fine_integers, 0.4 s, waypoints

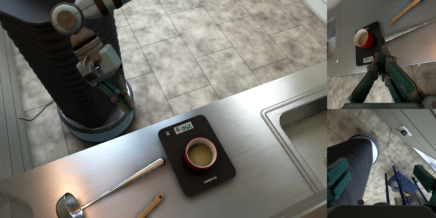R 253 -289 216, 0 0 -100, 0 -100 0, 120. L 328 535 185, 19 66 -73, 60 -66 -44, 0. Camera 562 728 704, -45 -18 -87, -45 89 4
25253,-28942,21644,-31405,3,-22,11998,32796,53519,18512,-23475,-7090,-5326,0

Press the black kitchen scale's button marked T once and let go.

25236,-28932,21658,-31411,4,-9,11999,30117,55978,10677,-23680,-6731,-2145,0
